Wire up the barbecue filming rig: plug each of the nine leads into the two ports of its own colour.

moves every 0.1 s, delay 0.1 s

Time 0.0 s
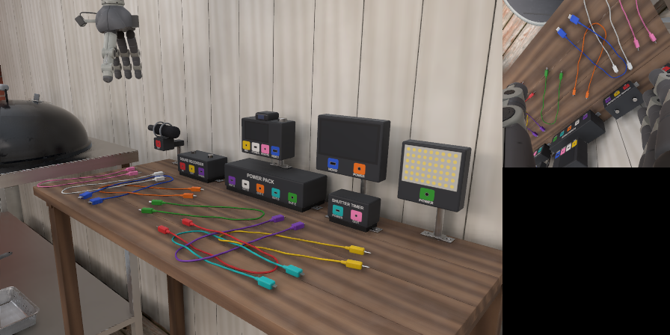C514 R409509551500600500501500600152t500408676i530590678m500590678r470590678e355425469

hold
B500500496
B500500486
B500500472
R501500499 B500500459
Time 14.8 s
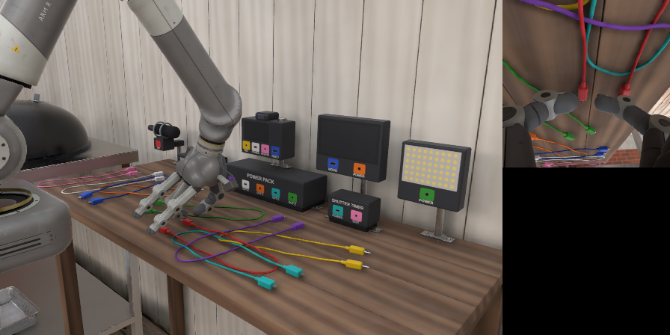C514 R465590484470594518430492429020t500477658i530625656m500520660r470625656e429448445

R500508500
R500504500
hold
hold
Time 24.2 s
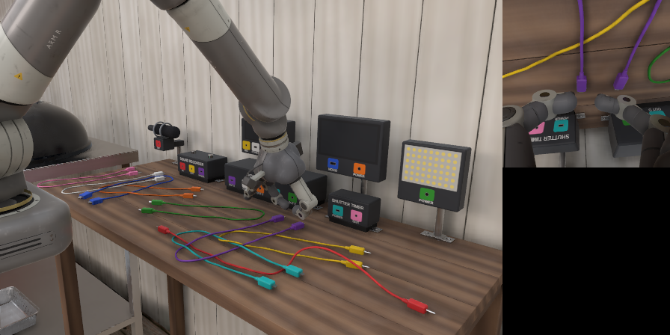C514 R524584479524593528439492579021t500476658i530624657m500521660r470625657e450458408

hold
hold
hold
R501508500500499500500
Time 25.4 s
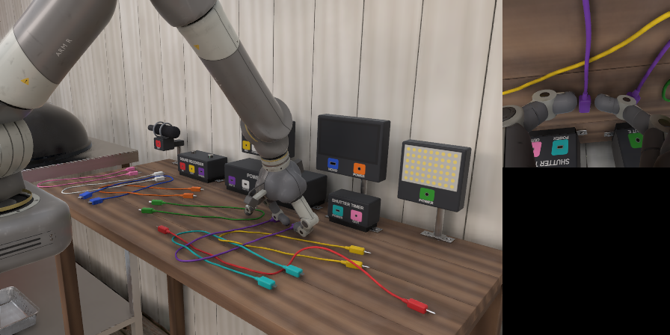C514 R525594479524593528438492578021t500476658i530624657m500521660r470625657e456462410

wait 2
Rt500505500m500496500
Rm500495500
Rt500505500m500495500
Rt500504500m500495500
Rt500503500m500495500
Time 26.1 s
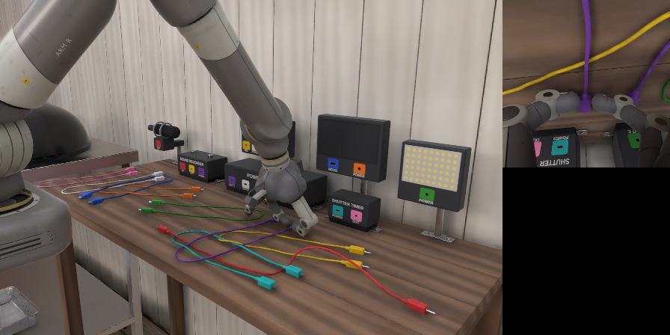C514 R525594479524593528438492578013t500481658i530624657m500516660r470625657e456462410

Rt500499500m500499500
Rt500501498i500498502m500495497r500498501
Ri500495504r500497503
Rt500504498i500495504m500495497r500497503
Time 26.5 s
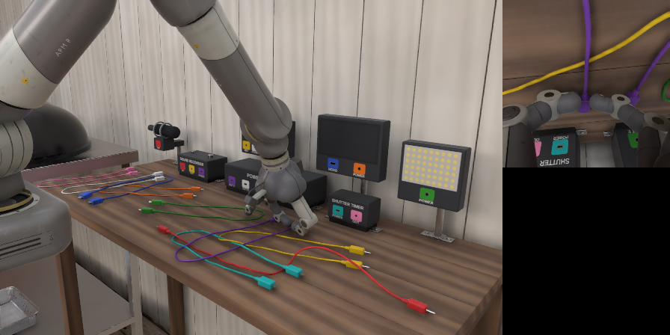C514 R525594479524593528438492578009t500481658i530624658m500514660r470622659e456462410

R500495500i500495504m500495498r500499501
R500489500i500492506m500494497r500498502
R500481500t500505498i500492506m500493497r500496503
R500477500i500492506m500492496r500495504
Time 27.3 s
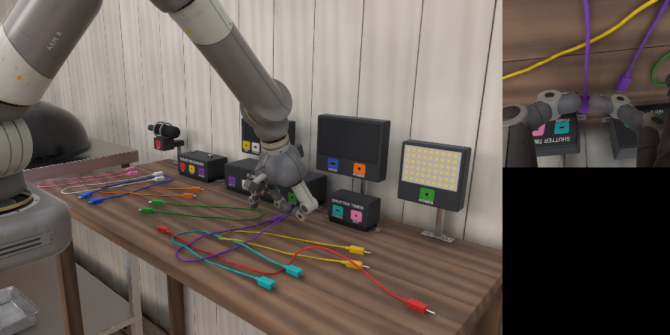C514 R525585479524593528438492578008t500482658i530606671m500513660r470612668e451459408

R500498500i500493504r500494503
R502489496500504500500i500493503r500493504
R505479489500510500500i500495503r500496502
R509479476500520500500i500496502m500487493r500494503
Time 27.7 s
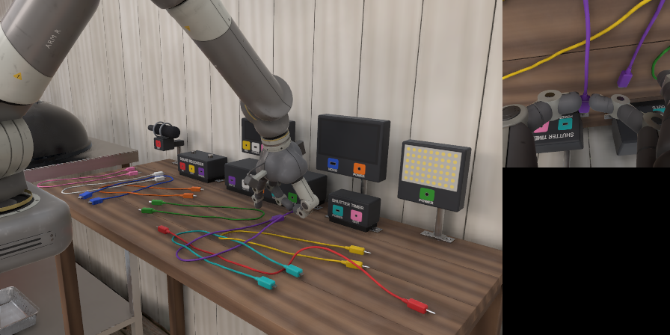C514 R525582477525593527442492581008t500482658i530598675m500514660r470605672e450458408

R515484464500529501500t500510495m500485492r500494503
R518489461500533500500t500510494i500499500m500484491
R519492460499534500500t500511494i500501499m500483491r500496502
R518494462499534500500t500512493i500503499m500482490r500498501
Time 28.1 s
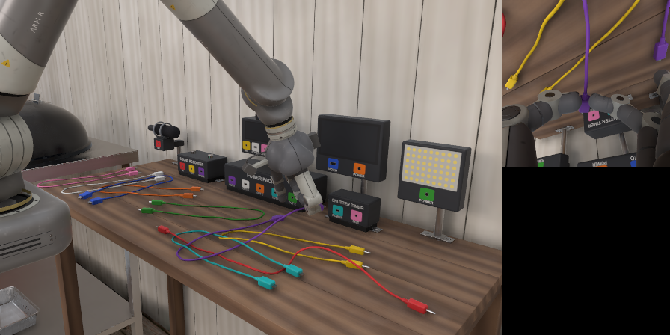C514 R532576462534593514483492598008t500482658i530595676m500513660r470599674e441451413

R517497462499534500500i500504498m500482489r500500499
R510500461499534500500t500513492m500481488r500502499
R503503462499534500500i500502499
R495508460499534500500t500514492m500480488e500501511
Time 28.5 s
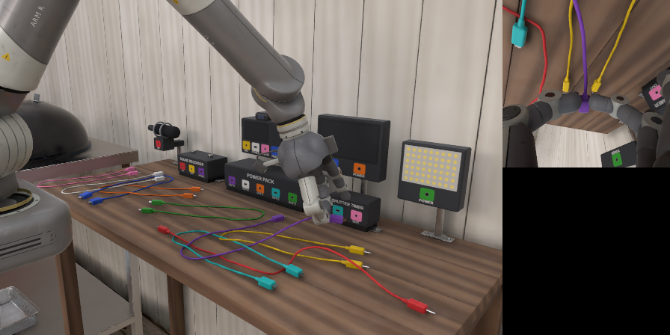C514 R538575444536593495534492593008t500482659i530599674m500513661r470599674e439449420

R490513458499534500500i500501500m500479487r500499500e502502509
R488522459499532500500t500514491i500499501m500478486r500498501e508505510
R488529466499527500500
R493531480499516500500t500515490i500498501m500477485r500498501
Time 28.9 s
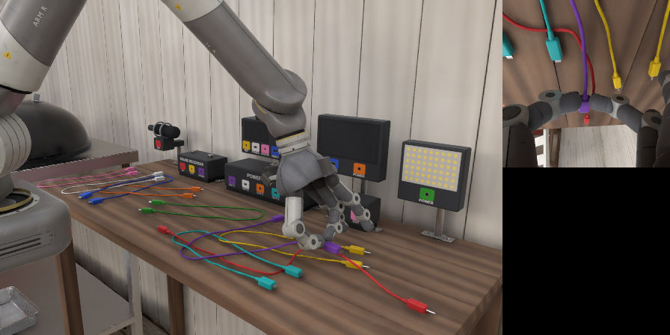C514 R533582426529593478575492565008t500482659i530600674m500513661r470599674e441451425

R497526493499506500500
R498517499t500516490i500498500m500475484r500497501
R499509500t500515491i500498501m500477486r500497501
R500504500t500512493i500496501m500481489r500497501
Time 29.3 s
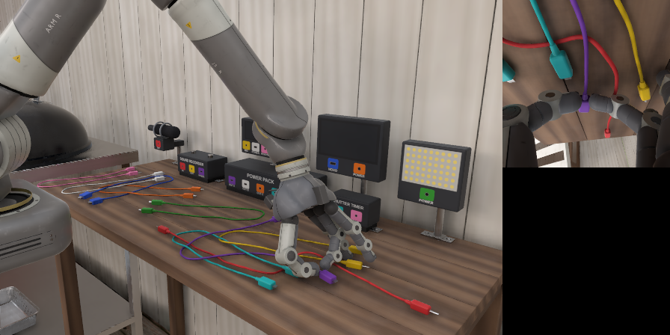C514 R532592422527593475582492557008t500482659i530598675m500513661r470596675e447455428

Rt500514492m500479487
Rt500515491m500477485
Rt500517490m500475484
Rt500516490i500497502r500501500
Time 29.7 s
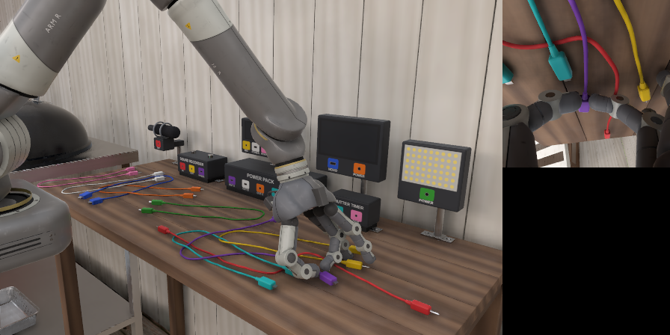C514 R532592422528593476581491557008t500482659i530598674m500513661r470594676e447455428

Rt500511492i500505498m500482488r500508496
Rt500502496i500509495m500496495r500517491
Rt500495499i500515491m500506499r500523487
Rt500495499i500522485m500508499r500518489
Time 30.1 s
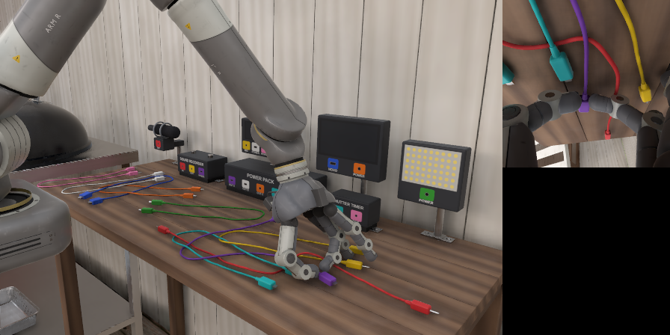C514 R532593422527593475581491557008t500482658i530604671m500513660r470605671e447455428

Rt500494500i500519487m500509501r500514489
R500499500500500500500t500497500i500511491m500505500r500508493
R500500500t500499500m500501500
R500499500i500502498
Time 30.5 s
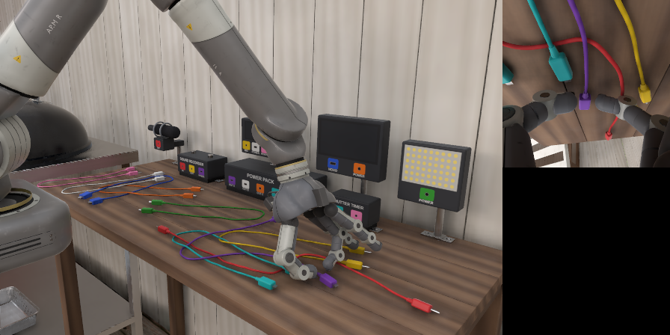C514 R532593422527593475581492558022t500477658i530623659m500522660r470623659e448455428

R500492500
R500485500
R501481498
R502481497
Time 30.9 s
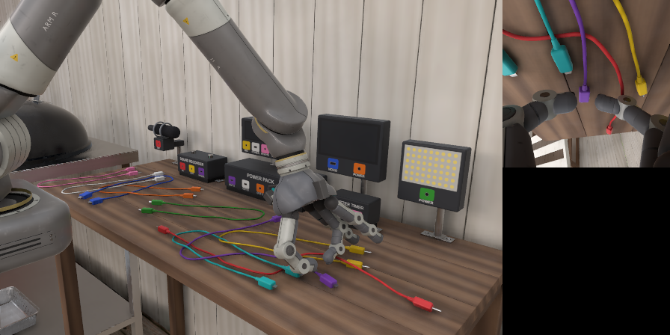C514 R532588422527593475581492558021t500477658i530623659m500521660r470624657e446454427

R502488498
hold
hold
hold
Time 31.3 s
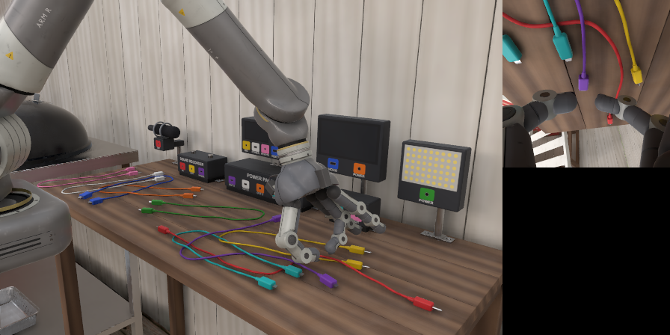C514 R532584421527593475581492558021t500477658i530623658m500521660r470624657e443452426

hold
R498492506500496500500
R496484515500490500500
R492481530500481500500
R489484543500473500500
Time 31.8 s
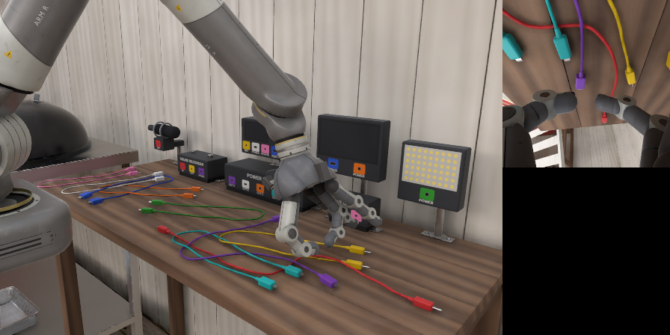C514 R532581424529593477577492563021t500477658i530623658m500521660r470624657e440450425

R488487549500470500500
R488490550500469500500
R488494550500468500500
R488497551501468501500
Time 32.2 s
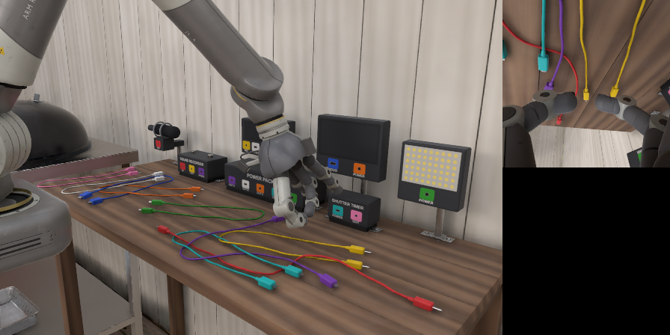C514 R527574445536593491542492591021t500477658i530623658m500521660r470624657e432446425

R488500550501468501500
R488503550501468500500
R488506551501468500500e515507490
R488508550501468500500e522511489
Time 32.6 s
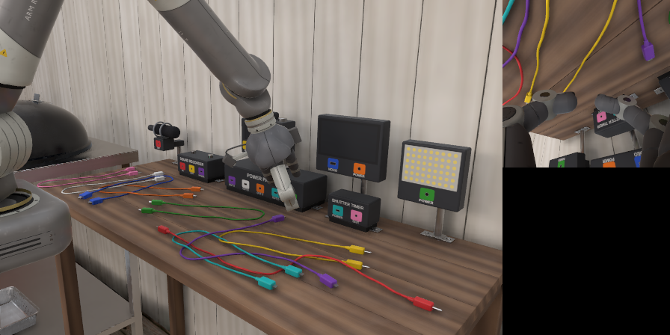C514 R522574468536593509493493600021t500477658i530623658m500521660r470624657e433446423

R488510549501469500500e526515491
R489513545501471501500
R494518528501482501500
R498520510501494500500
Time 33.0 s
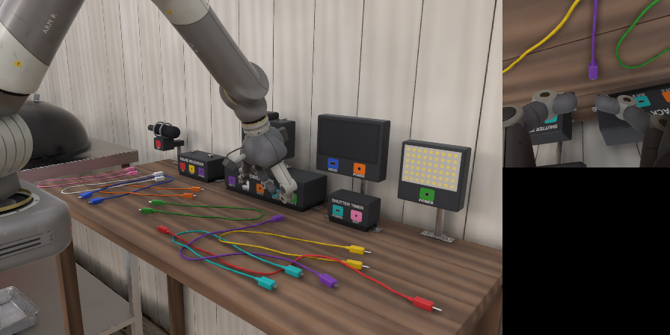C514 R516579491527593524448493585021t500477658i530623658m500521660r470624657e443452419

R499513502
R499504500
R500501499500500500500
hold
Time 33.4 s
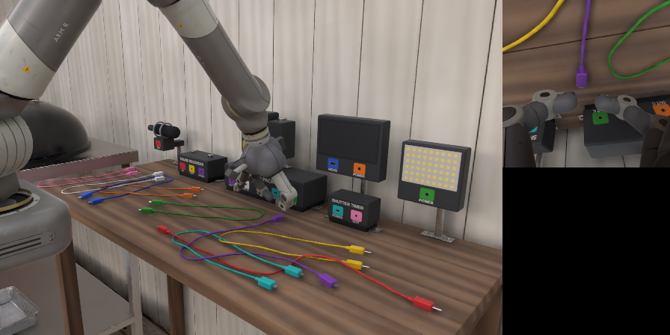C514 R516584493526593526444492582021t500477658i530623658m500521660r470624657e447455421

R501501500
R501507499
R502514499500501500500
R502517500
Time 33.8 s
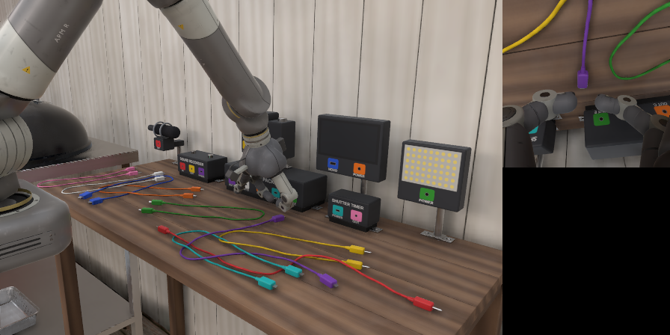C514 R516586493526593526443492582021t500477658i530623658m500521660r470624657e448455421

R501516500
R500513500
R500509500
hold
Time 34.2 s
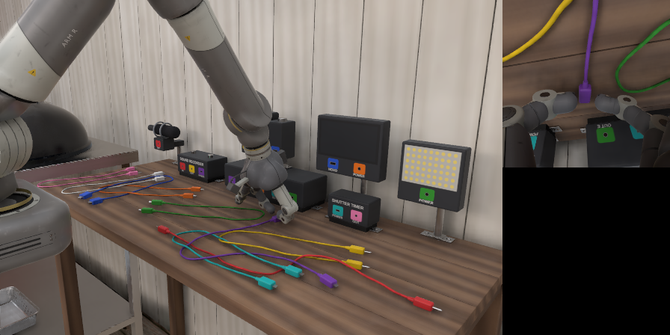C514 R516593493526593526444492583021t500477658i530623658m500521660r470624657e452458424

hold
hold
R500500500t500505500i500502498m500495500
hold
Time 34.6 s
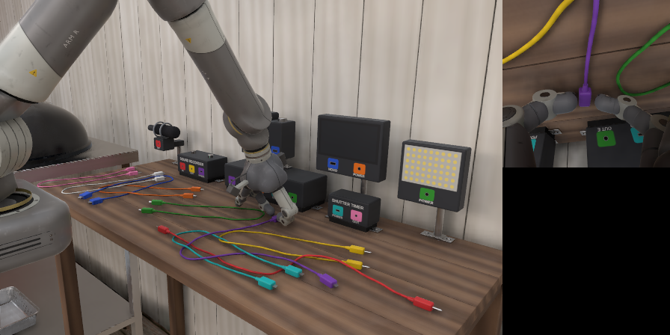C514 R516594493526593526444492583021t500477658i530623658m500521660r470624657e452458424

hold
Rt500504500i500502498m500495500
Rt500503500m500495500
Rt500499500m500500501
Rt500501498i500501499m500496497r500498502
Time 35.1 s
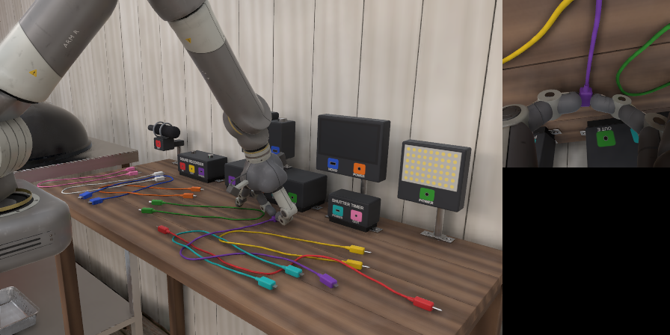C514 R516594493526593526444492583010t500482658i530622660m500515661r470624657e452458424

Ri500500499r500496504
R500498500t500504498i500499500m500494497r500494505
R500493500r500496503
R500486500i500502499
R500478500t500504498i500502498m500494497r500495503
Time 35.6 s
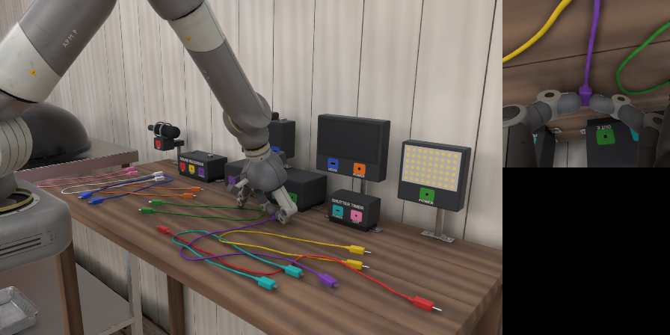C514 R516592493526593526444492583009t500482657i530616664m500514659r470619662e451458424

R500479500t500505498i500499500m500493497r500492506
R500490500i500496503m500492497r500492506
Rt500506497i500492506m500491496r500492505
Ri500492505m500490495r500492505
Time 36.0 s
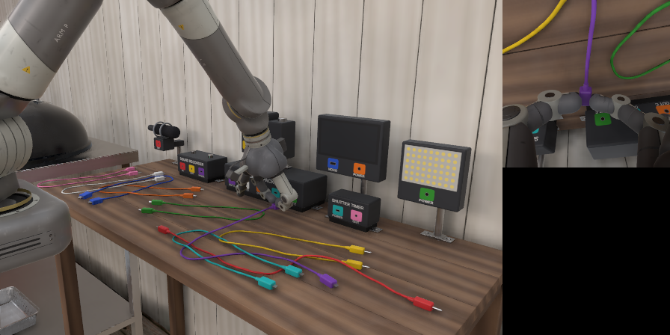C514 R516585493526593526444493583008t500482658i530616664m500514660r470612667e448455421

Rt500507496i500492505m500489494r500492505
Ri500492505r500492505
R499498499i500492505r500492504
R494489495i500492504
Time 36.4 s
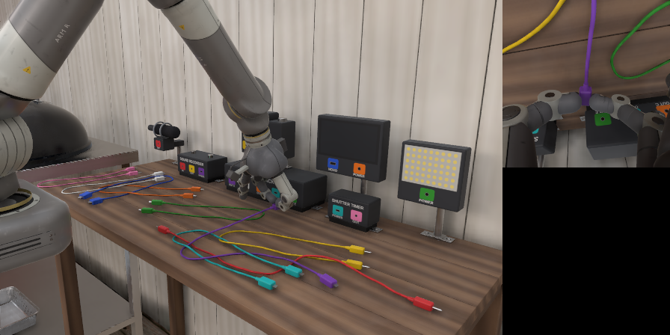C514 R516585493526593526444492583008t500482658i530606670m500514660r470603673e448455421

R487480490
R477476481500499500500i500496502r500497501
R469477475500497500500t500508496i500496502m500487493
R470480476500495501500t500510495m500485492
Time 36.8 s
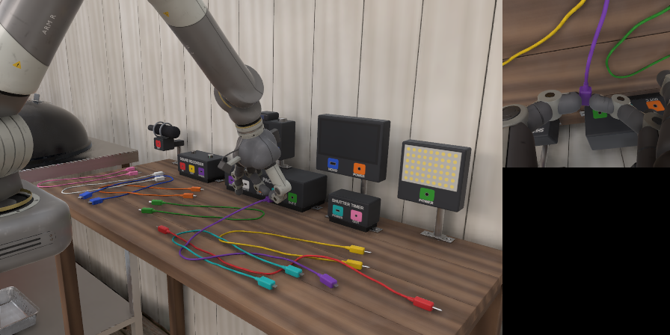C514 R511578489526593526444493582008t500482658i530598675m500514660r470597675e440450417

R476485482500494501500t500511494m500483490
R480488486500493501500t500512493i500500499r500501500
R480487487500492501500i500502499m500482489r500502499e476492488
R481486486500491501500t500513493i500503498m500481489r500503499e477493488
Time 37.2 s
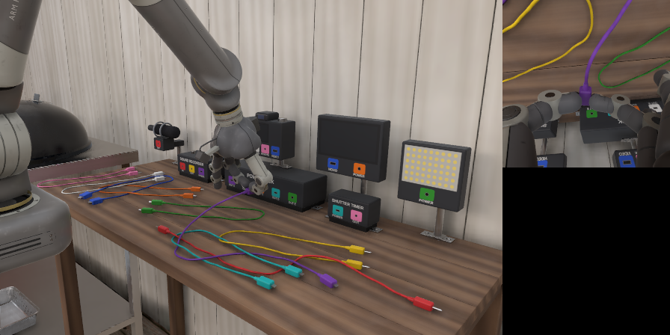C514 R499570480524593528437493577008t500482658i530595676m500514660r470595676e426444409

R483488488500490501500t500513492i500503499m500480488e482496484
R485489489500489500500t500514492e484498482
R484488488500489500500m500479487
R484488489500489501500
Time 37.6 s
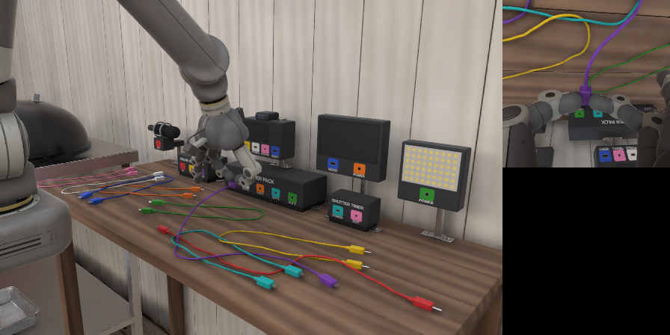C514 R491565475519593531426493567008t500482659i530599675m500514660r470598675e416441403

R484491491500490502500t500515491i500498501m500478486r500499500e497506470
R487494493500492502500e511517454
R493494494500494501500t500516490i500497501m500477485r500498501e521527443
R494494495500495500500e525534443
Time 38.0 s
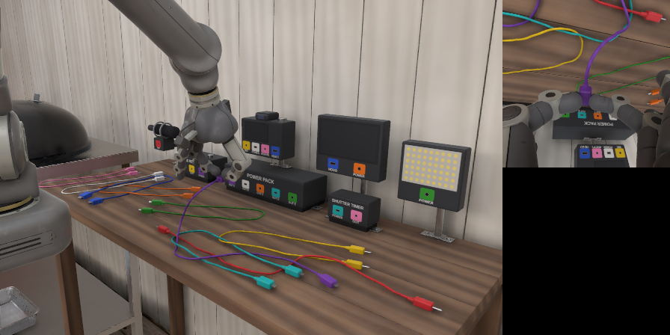C514 R484560471513593534417492555008t500482659i530598675m500514660r470597675e414444389

R495495496500495500500i500498501r500498501e526538447
R495495496500496500500e521535459
R495495496500496500500e513527472
R494495496500495500500e508521479
